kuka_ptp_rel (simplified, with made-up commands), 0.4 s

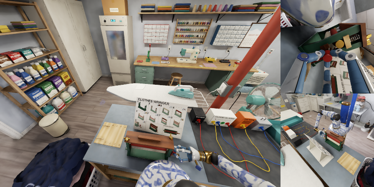R joints 94 87 46 110 -1 73 -80, 301 -39 910, 3 100 -3, 81 -1 58, 18, tips 0 -15 146, 15 9 145, -16 9 146. Torso joints 590. Base. Camera 25 163 1625, 77 11 -63, 14 -99 0

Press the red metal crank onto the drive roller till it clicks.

PTP_REL {A1 -0.08, A2 0.02, A3 0.01, A4 1.11, A5 0.04, A6 -1.19, A7 0.01}
GRIP(3.3)
